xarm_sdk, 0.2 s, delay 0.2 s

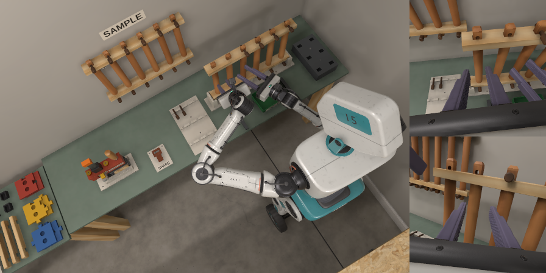R 608 84 292, 92 39 0, 39 -92 0, 48. L 566 212 360, 77 -5 -64, 0 -100 9, 32. Base. Camera -54 480 1631, 33 -6 -94, -48 -87 -12
right.set_servo_cartesian([608.2, 83.9, 292.1, -70.3, -89.8, -86.7])
right.set_gripper_position(320)
left.set_servo_cartesian([566.1, 212.1, 360.2, 172.3, -49.7, 6.0])
left.set_gripper_position(214)
base.move(0.0, 0.0, 0.0)

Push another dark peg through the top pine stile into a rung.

right.set_servo_cartesian([608.7, 94.0, 292.1, -90.1, -89.8, -66.5])
left.set_servo_cartesian([567.0, 283.5, 293.2, 174.9, -49.6, 4.0])
base.move(-0.1, 0.0, 0.0)
